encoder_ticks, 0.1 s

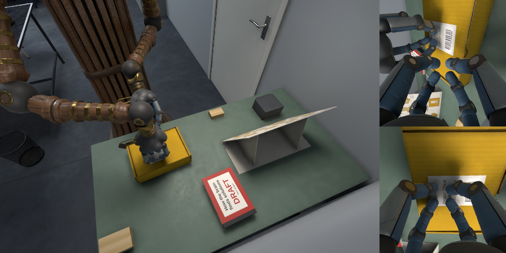R joints 27 41 -88 87 40 -89 -71, 601 4 92, 2 -1 -100, -66 76 -2, 29, tips 0 -26 181, 22 0 179, 0 22 179, -25 -2 180. L joints -23 -27 -14 119 -40 -52 91, 480 48 136, 78 -2 -63, -46 -71 -54, 22, tips 0 21 179, 21 1 178, 0 -21 179, -21 0 179. Torso joints 553. Base. Camera 1028 -24 849, -53 25 -81, 46 89 -2
2354,2514,1046,3040,2498,1039,1240,29,0,-26,181,22,0,179,0,22,179,-25,-2,180,1786,1741,1887,3406,1597,1452,3080,22,0,21,179,21,1,178,0,-21,179,-21,0,179,553,0,0,2048

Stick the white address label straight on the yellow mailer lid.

2365,2508,1039,3063,2495,1026,1248,29,0,-25,180,22,0,179,0,22,179,-23,-1,180,1769,1694,1955,3477,1660,1461,3019,22,0,21,179,21,1,178,0,-20,179,-21,0,179,554,0,0,2048
